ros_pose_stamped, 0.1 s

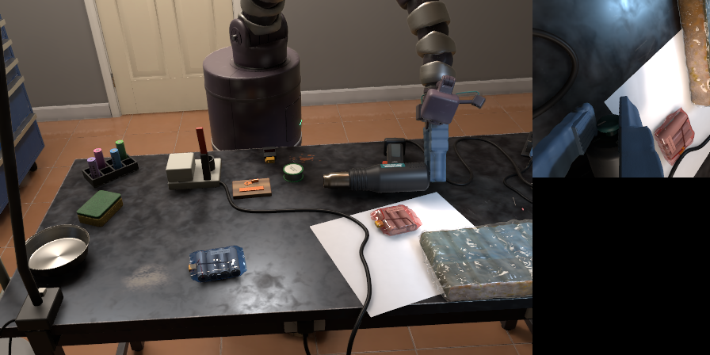R 590 -243 43, 18 -53 -83, 28 -77 56, 29. Camera 659 -1314 737, -36 75 -56, 91 40 -5
pose: {position: {x: 0.5901, y: -0.2431, z: 0.0433}, orientation: {x: 0.941, y: 0.165, z: 0.045, w: 0.292}}
gripper: {position: 0.0288}

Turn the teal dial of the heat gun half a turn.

pose: {position: {x: 0.5899, y: -0.2433, z: 0.0436}, orientation: {x: 0.939, y: 0.164, z: 0.048, w: 0.297}}
gripper: {position: 0.0442}
